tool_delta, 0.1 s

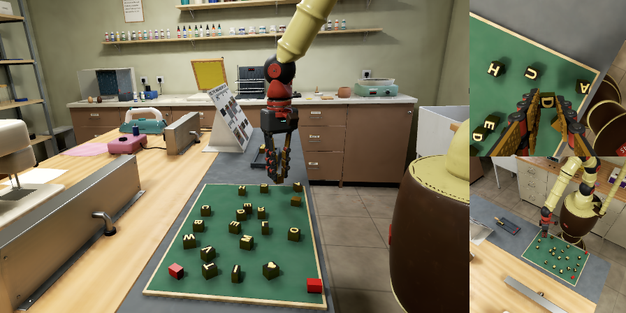R 113 315 794, 0 100 0, 95 0 31, 23. Base. Camera 400, -1 32 95, 100 4 0

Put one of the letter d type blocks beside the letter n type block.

R543511490500500510494 B500500500
